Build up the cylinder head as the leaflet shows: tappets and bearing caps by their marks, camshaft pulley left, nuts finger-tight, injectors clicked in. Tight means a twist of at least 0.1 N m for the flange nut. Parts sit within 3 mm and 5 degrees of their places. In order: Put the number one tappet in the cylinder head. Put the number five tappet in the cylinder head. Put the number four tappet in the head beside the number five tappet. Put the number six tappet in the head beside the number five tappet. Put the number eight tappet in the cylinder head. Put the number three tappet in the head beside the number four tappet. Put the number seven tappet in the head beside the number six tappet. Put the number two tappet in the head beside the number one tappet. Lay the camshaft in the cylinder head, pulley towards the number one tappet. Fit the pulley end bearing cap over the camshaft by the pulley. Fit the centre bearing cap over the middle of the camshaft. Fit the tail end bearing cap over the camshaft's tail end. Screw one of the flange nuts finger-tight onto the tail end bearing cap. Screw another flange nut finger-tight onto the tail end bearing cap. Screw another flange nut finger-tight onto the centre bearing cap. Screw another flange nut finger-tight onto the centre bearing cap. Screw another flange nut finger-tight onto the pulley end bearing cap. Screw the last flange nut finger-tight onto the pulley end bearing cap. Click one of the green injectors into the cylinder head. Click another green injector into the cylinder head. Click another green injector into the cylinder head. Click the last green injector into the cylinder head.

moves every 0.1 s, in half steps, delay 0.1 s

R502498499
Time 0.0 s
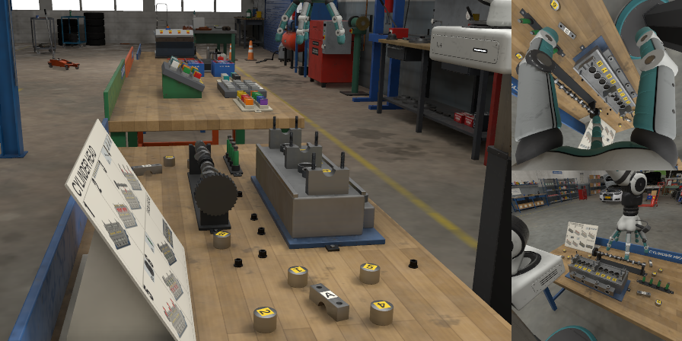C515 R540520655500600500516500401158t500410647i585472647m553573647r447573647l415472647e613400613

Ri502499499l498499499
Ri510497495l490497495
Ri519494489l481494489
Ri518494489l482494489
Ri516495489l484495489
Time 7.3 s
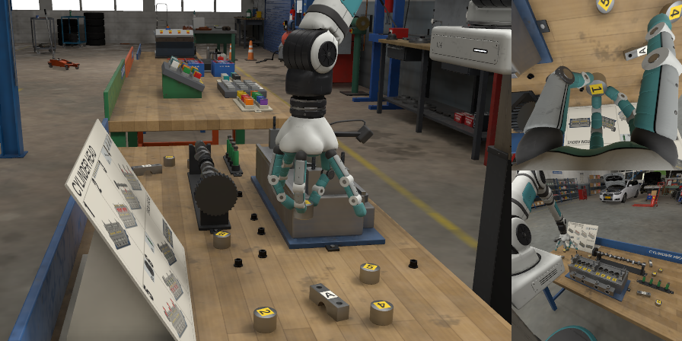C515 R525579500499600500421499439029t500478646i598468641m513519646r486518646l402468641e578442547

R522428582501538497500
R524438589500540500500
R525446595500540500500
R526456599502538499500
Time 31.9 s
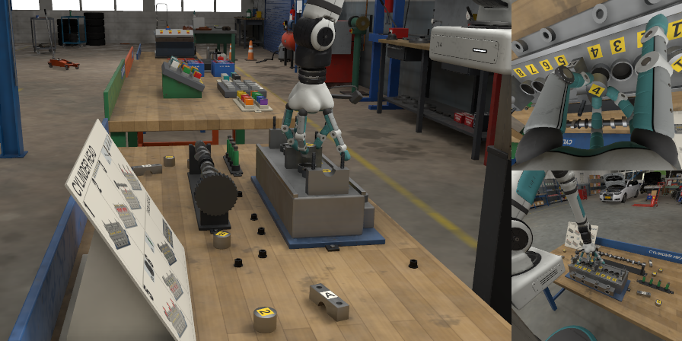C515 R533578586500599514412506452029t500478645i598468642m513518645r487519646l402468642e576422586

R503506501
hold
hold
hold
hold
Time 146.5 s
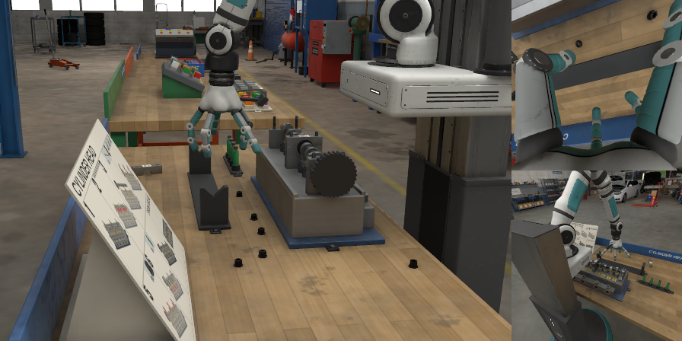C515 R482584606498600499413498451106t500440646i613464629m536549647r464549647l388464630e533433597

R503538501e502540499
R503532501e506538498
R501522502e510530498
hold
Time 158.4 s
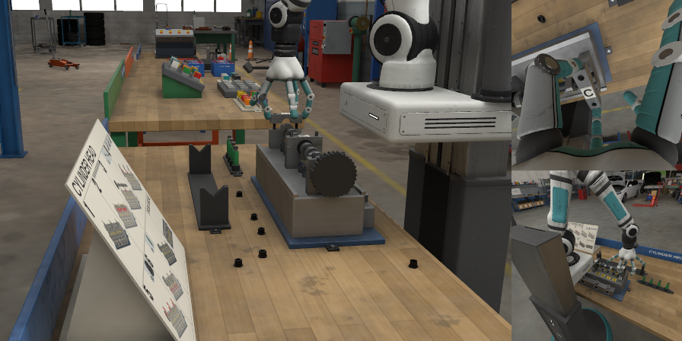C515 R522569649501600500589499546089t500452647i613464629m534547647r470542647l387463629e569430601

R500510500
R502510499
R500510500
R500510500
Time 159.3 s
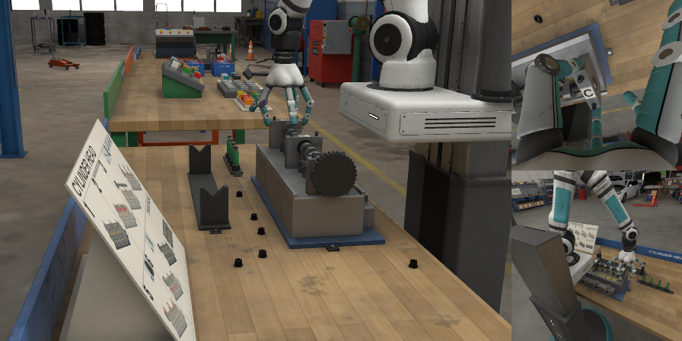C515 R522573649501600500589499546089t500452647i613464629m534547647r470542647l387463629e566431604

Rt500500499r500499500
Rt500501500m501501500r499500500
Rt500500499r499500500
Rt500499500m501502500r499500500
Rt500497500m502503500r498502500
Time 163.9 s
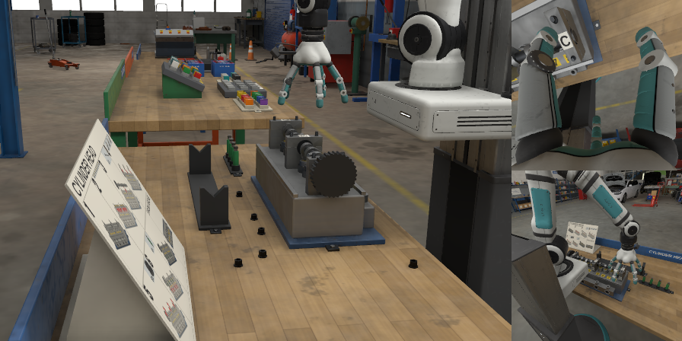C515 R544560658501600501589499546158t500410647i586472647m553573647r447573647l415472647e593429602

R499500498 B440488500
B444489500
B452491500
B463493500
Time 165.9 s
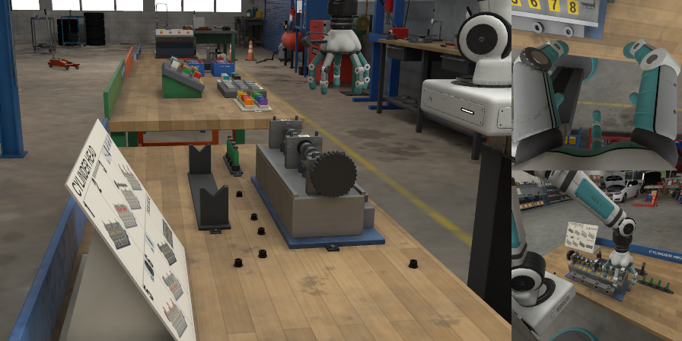C515 R557552657501600501557499582125t500427647i566479647m541556647r459556647l434479647e627429613

R425498453498430501500t500507500i490503500m493491500r507491500l511503500
R428498454498428501500t500508500i490503500m493491500r507491500l511503500
R430498455498426501500t500509500i489504500m493491500r507491500l511503500
R433498456498426501500t500509500i489504500m493490500r507491500l511504500
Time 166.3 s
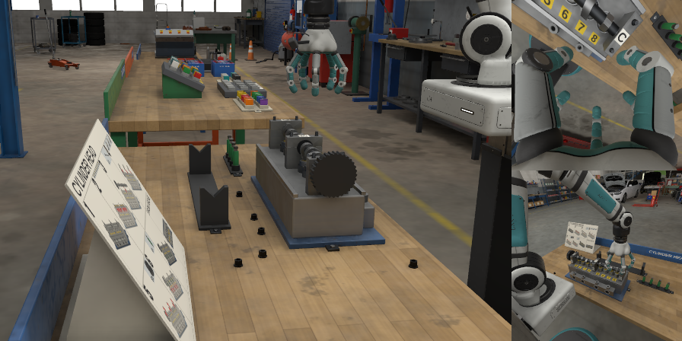C515 R541551647501600501507499600101t500436647i554482647m532545647r467545647l446482647e619430615

R433500456498426501500t500509500i489504500m493490500r507490500l511504500
R434504458498426501500t500508500i489504500m493490500r507490500l511504500
R436506459498426501500t500509500i489504500m493490500r507490500l511504500
R436512459498426501500t500510500i488504500m493490500r507490500l512504500
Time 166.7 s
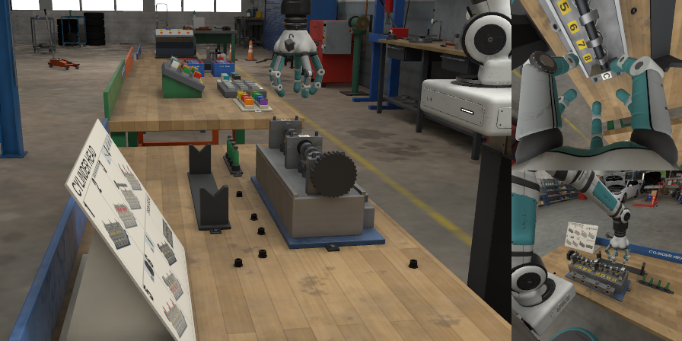C515 R526552638501600501453500588075t500447647i542487647m524534647r476534647l459487647e609433615

R438516459499426503500t500511500i488503500m493490500r507490500l512504500
R439524461499426503500t500511499i488503499m493490499r507490499l512504499
R441528462498426501500t500511499i489503499m493490499r507490499l511504499
R442538464498426501500t500512500i489504500m496495500r503495500
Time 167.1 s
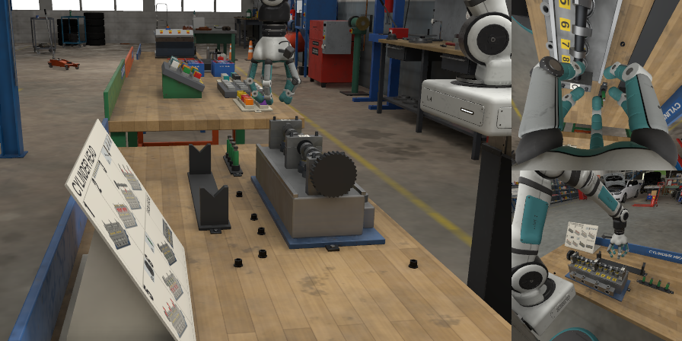C515 R512557629501600500413500550048t500460647i528491647m516522647r484523647l473491647e598437614

R445548465499426503500t500512500i495502500m497496500r503496500l505501500
R452560468499426503500t500512500i495502500m498497500r503496500l505501500
R460568472501428502500t500511500
R468576477501432502500t500504498i492503497m496494497r504494497l506502497
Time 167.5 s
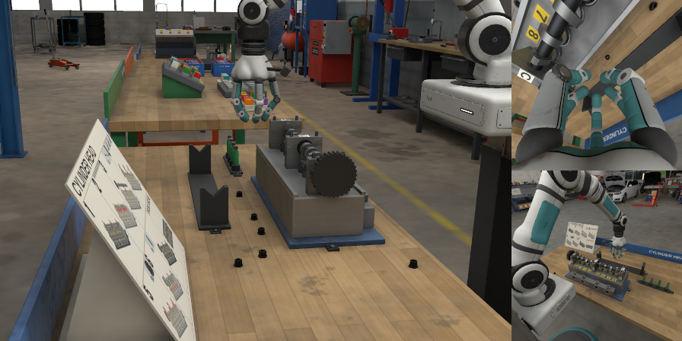C515 R501568621501600500400501497029t500475647i520493647m512517647r488517647l480493647e585445613

R472580482499436503500t500513493i480507489m488483489r512483489l520507489
R478580487498440501500t500502500i501500500m500500501r500501500l500500501
R486580490500446500500t500508497i492502495m495493496r505493496l508503496
R492576495501456502500t500515492i482507486m488484486r512484486l518507487
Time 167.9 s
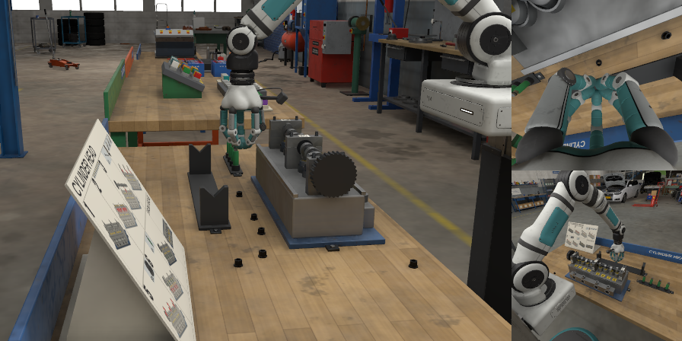C515 R495584618501600500410500457009t500484643i509496642m507509642r494509642l490496642e573455612

R497568497499466503500t500497502i507498503m504505503r496505503l494498503
R500552500499478503500
R503536501501488502500l489498505
R503516501l494499502
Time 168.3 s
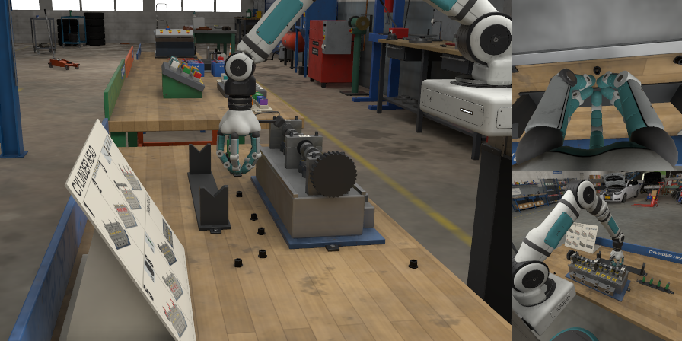C515 R494599617500600500424500435015t500483645i513495644m509512645r491512644l487495644e566464612

R502504499
R502498499500500500500
hold
R501498502
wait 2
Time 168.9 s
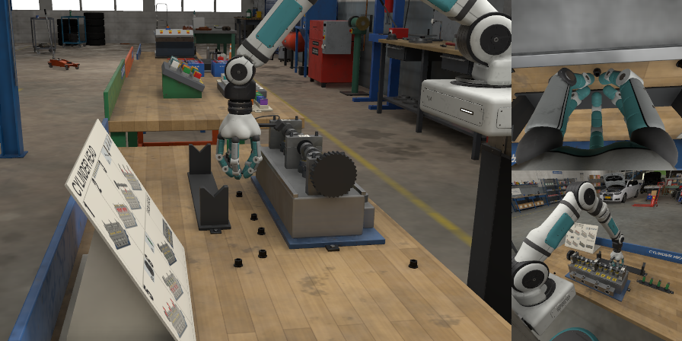C515 R494601617500600500426500433023t500480646i519494646m511515647r489515646l481494646e565465612

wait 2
R502514499
R502530499
R502536499
R502530499
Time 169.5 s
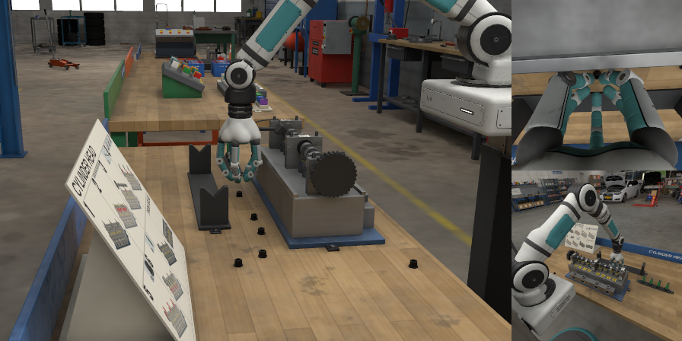C515 R494604616500600500426500433023t500480646i519494646m511515647r489515646l481494646e563467612

R502528499
R502524499
R502520499
R501514502
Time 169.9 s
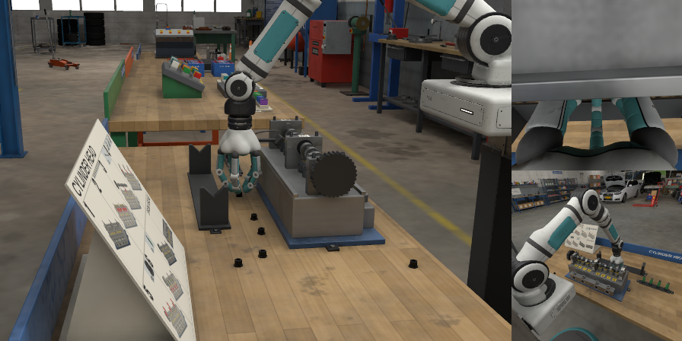C515 R494610616500600500426500433023t500480646i519494646m511515647r489515646l481494646e561471612

R503508501
hold
hold
hold
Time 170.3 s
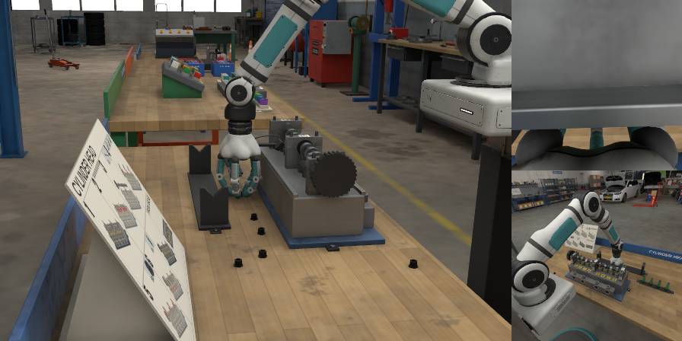C515 R494613616500600500426500433023t500480646i519494646m511515647r489515646l481494646e560473612

hold
Rt500501500i499501500m498498499r501499500l501500500
Rt500505500i496502500m496496499r503496500l505501500
Rm497496500
Rt500505500i496501500m497496500r503496500l505502500
Rt500505500i495501500m497496500r503496500l505502500
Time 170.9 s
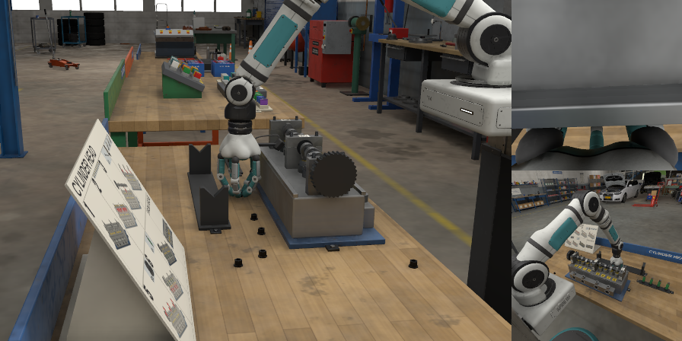C515 R494613616500600500426500433015t500485646i516495646m509512647r491512647l485495647e560472612

Rt500505500r503496500l505502500
Rt500499500i495501500m500499500r500500499l501500500
Rt500504497i496501497m496495496r504495496l506502496
Rt500508495i491503494m493490493r507490493l511503493
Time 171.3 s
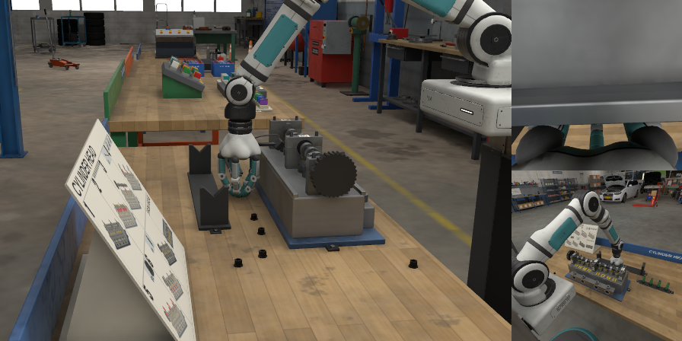C515 R494613616500600500426500433012t500486647i513496647m508511648r492511647l487496648e560472612

Rt500511494i488504492m491488491r509487492l515505491
R501496502r508488492
R501478502l513504492
R503452501500498500500i489504493r507489492
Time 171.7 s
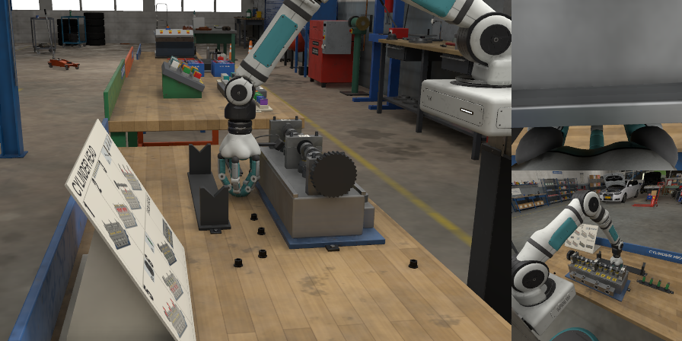C515 R494613616500600500426500433009t500487646i512496646m507510646r493510646l488496647e560472612

R503424501500486500500
R506404504500470500500
R512396515500446500500
R520400525500426500500
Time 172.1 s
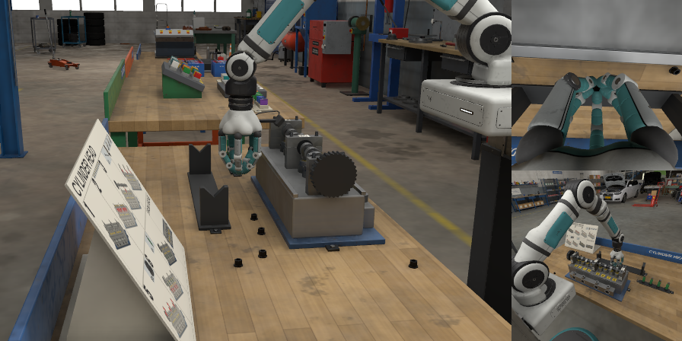C515 R494596617499600500437500422009t500487646i512496646m507510646r493510646l488496646e566463612

R524410532499416498500
R530420536499412498500
R534430541500410500500
R535434543500410500500r506489493
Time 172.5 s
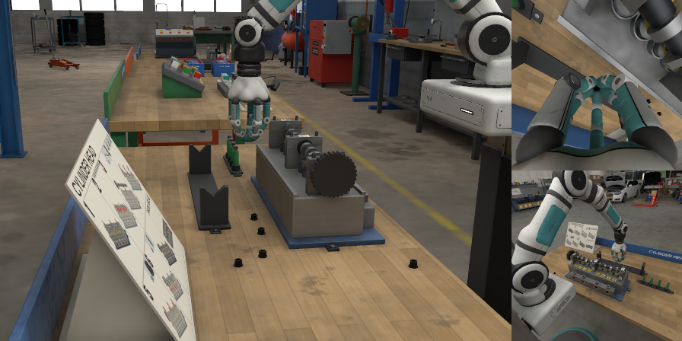C515 R499579623500600500487500401009t500487646i512496646m507510646r493510646l488496646e577451614

R538436546502410499500
R541438549502410499500
R544436556500412500500
R546438558500416500500
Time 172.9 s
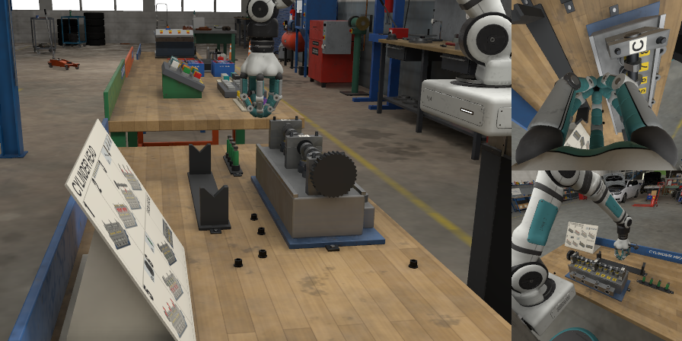C515 R508564634500600500558500418009t500487646i512496646m507510646r493510646l488496647e588443617

R543454553500434500500
R535476543502456499500
R520504525501476497500
R508522510500490500500
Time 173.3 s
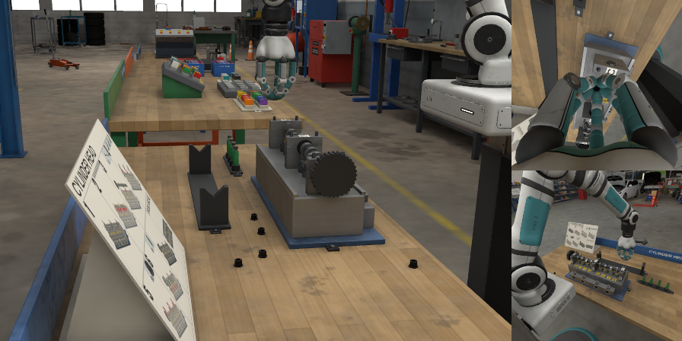C515 R516556644499600500586500450009t500487646i512496646m507510646r493510646l488496647e598438619

R503520501500496500500
Rr505489493l514503492
hold
hold
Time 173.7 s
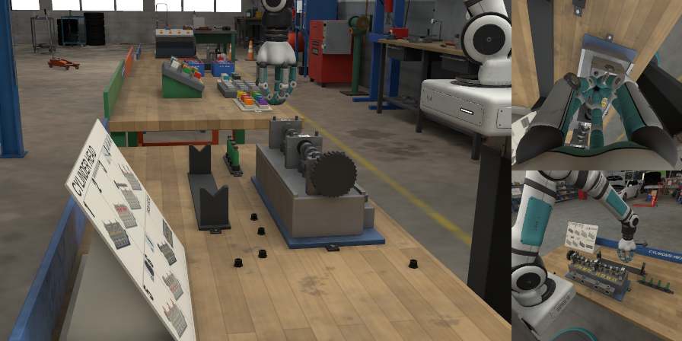C515 R516559645500600500588500453009t500487646i512496646m507510646r493510646l488496647e596439620

hold
hold
hold
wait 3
R501512502
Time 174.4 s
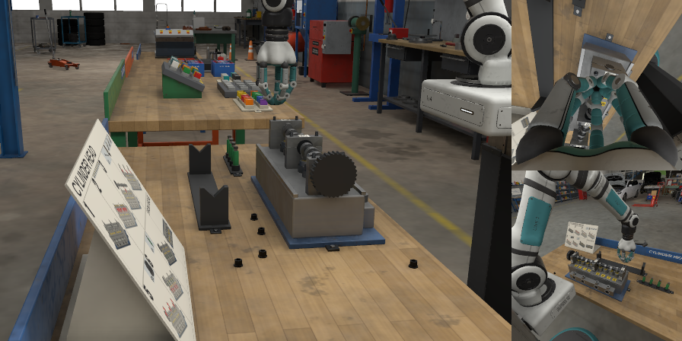C515 R516559645500600500588500452009t500487646i512496646m507510646r492510646l488495647e596439620

R499526503
R501534502i489503494r506489493l514505491
R500530500
R502524499
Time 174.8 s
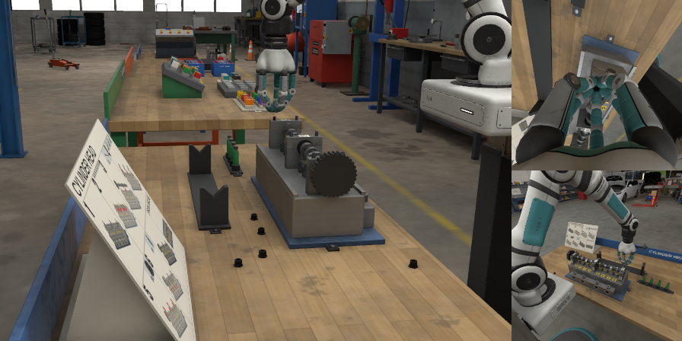C515 R516564645500600500588500452009t500487646i512496646m507510646r492510646l488496647e594440620

R502516499
R504510501
R503506501500502500500
R503502501500508500500
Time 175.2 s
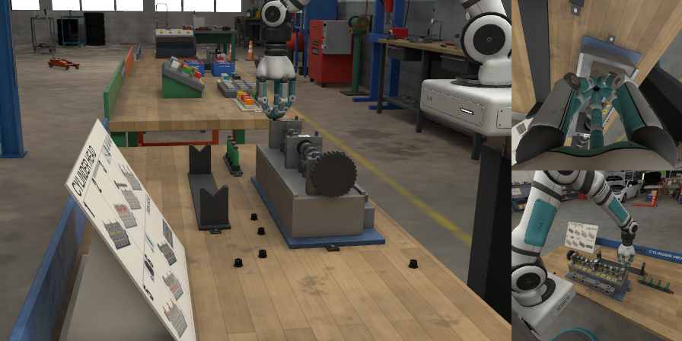C515 R516568645500600500588500452009t500487646i512496646m507510646r492510646l488496646e592442621

R503500501500518500500
R503500501500538500500
R503502501500558500500
R503500501500580500500
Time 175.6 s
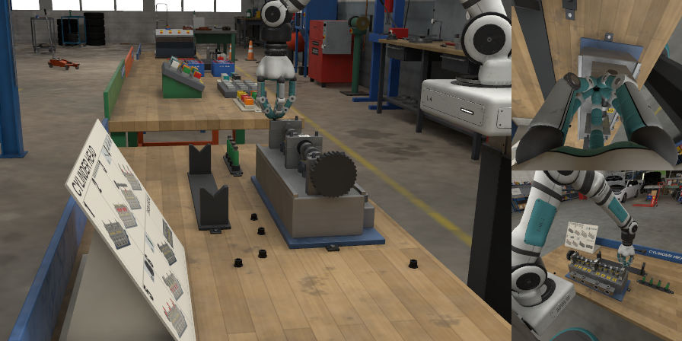C515 R516568645500600500576500435009t500487646i512496646m507510646r493510646l488496646e592442621

R503500501500598500500
R503500501500606500500t500510494m493490493l514503491
R503500501500606500500
R503500501500606500500
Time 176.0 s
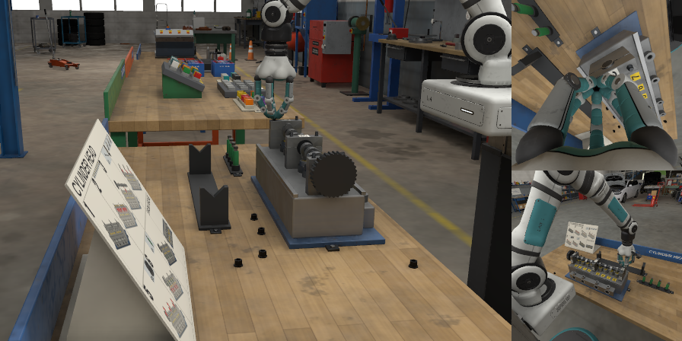C515 R516568645500600500515500401009t500487646i512496646m507510646r493510646l488496646e592442621

R503500501500606500500
R503500501500606500500
R503500501500604500500
R503500501500604500500
